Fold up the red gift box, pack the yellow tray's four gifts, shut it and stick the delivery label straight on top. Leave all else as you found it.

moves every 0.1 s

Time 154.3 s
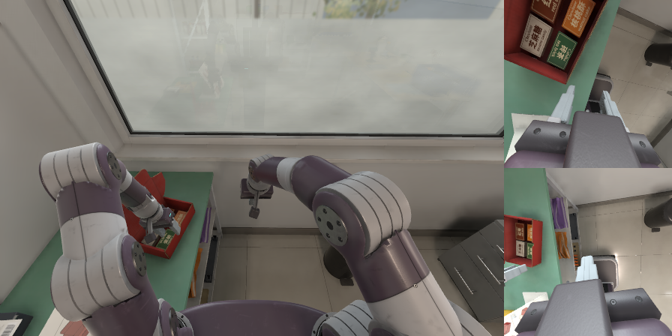C543 R498639360487595528599511508000e532550289 L421671347514599506599486508049e428555311

B516487528
R503500501 B521484536
B525481544
B529477550
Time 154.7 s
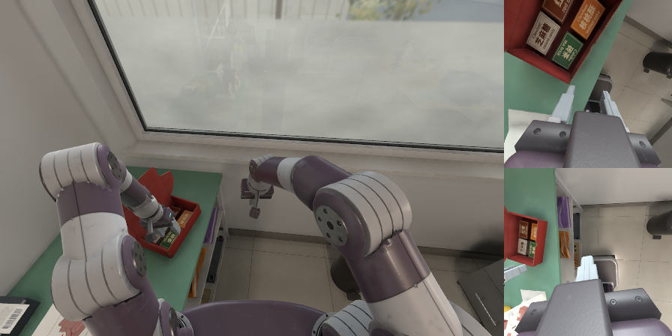C544 R498639360487595528599512508000e532550289 L421670347513599506599486508049e428555311

B533474557
B537473563
B540471569
B543469573
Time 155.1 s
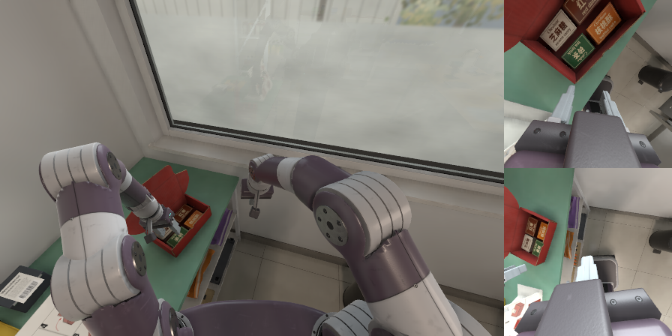C543 R497639360487595528599511508000e532550289 L421670347513599506599486508049e428555311

B546467577
B547466580
B548465582
B549464583
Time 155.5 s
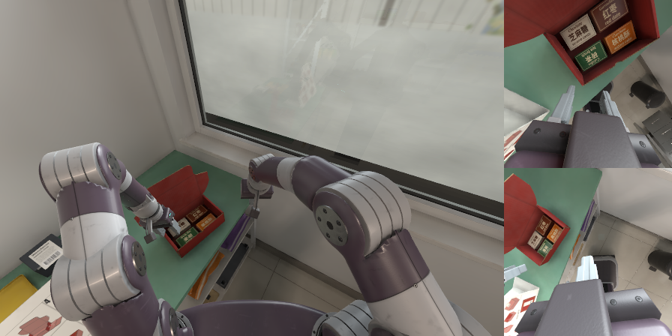C544 R497639360487595528599511508000e531550289 L421670347513599506599486508049e427555311

B550464584
B550465584
B549465583
B547466580
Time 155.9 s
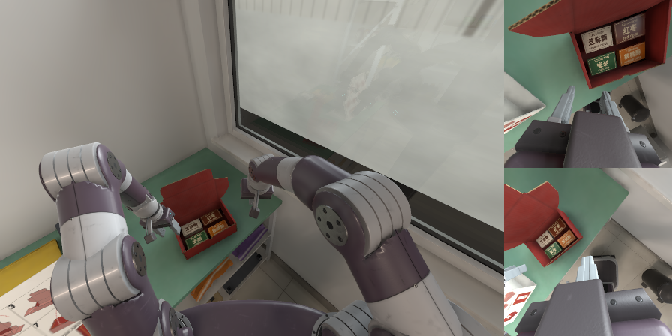C544 R497639359487595528599512508000e531550289 L421670347513599506599486508049e427555310

B545467577
B543469574
B541470570
B537472564
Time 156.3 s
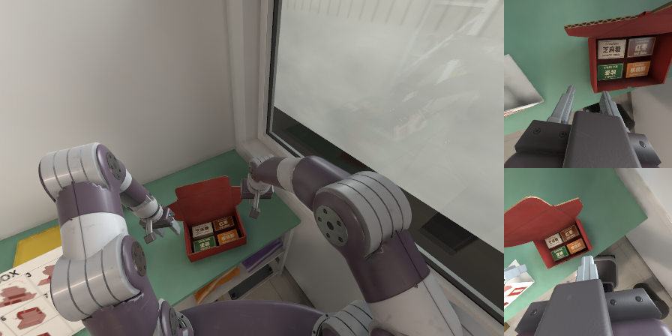C544 R497639359487595528599512508000e531550289 L421670347513599506599486508049e427555310

B534475558
B530478551
B526480545
B521483537
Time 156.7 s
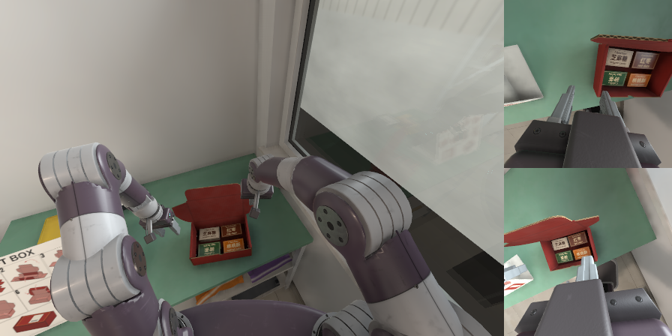C544 R497639359487595528599512508000e531550288 L421671346513599506599486508049e427555310

B517487530
B512491521
B507494513
hold
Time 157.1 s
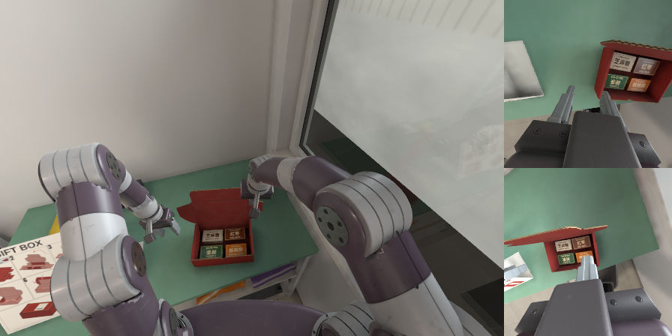C544 R497639359487595528599512508000e531550288 L421671346513599506599486508049e427555309

hold
R498498500 L498498501
R489495510 L490496514500500499500
R480492521 L481494527500500498500
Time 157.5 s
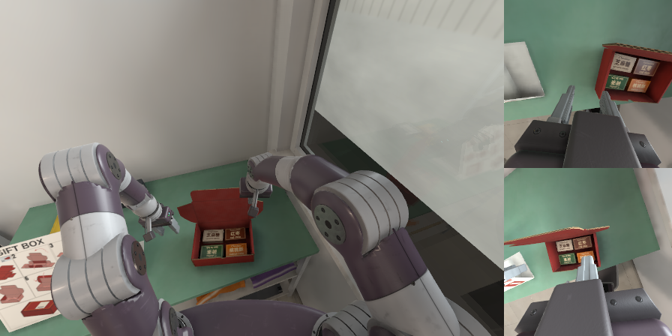C543 R495638361487595528599512508000e530551291 L419670350514599506599485508049e427556312

R475492527500500501500 L477494532500500498500
R475493528 L478494529501500498500
R477497527500500501500 L487496517
R480501526 L496497505
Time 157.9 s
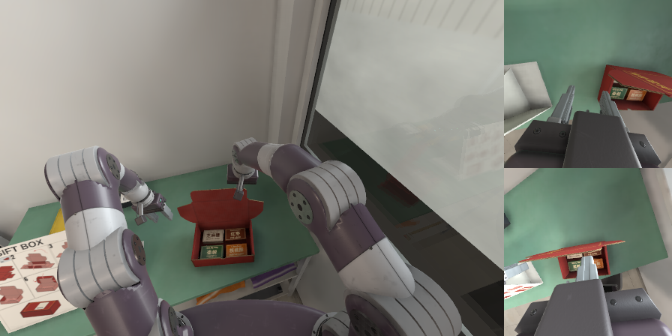C544 R485636373486595527599512508000e524556300 L411668360517598506598483508049e423561314

R488502518
R495500508 L501498499
R499499502
hold
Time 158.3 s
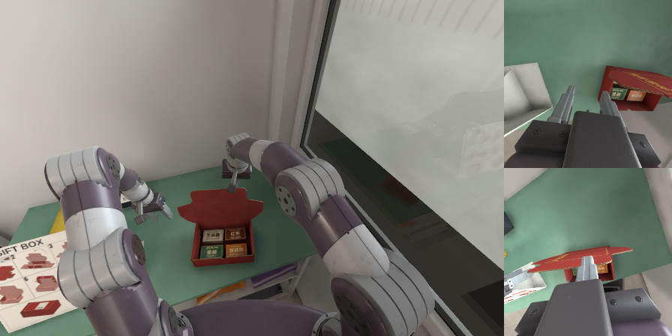C544 R481637378486595527599512508000e521559305 L410667361517598507598483508049e422561315

hold
hold
R501504495
R500509492
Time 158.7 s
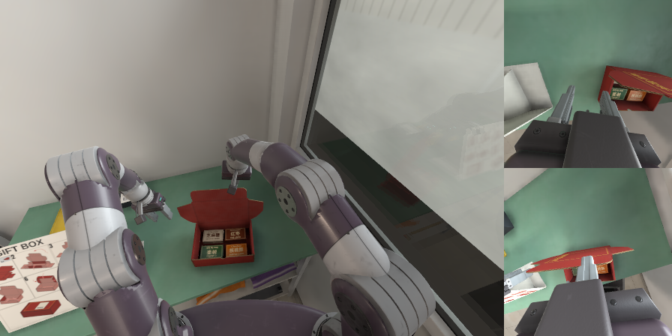C544 R481638377486595527599512508000e521559304 L410667361517598507598483508049e422561315

R500510490
R501508490500500501500 L501499499
R502508485
R502511479
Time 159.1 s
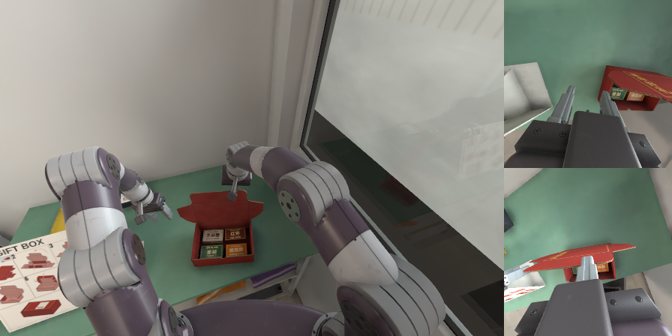C544 R481640374485595528599514508000e521558302 L410667361517598507598483508049e422561315

R503515472498500500500
R504520467
R503528470498500500500
R502534478
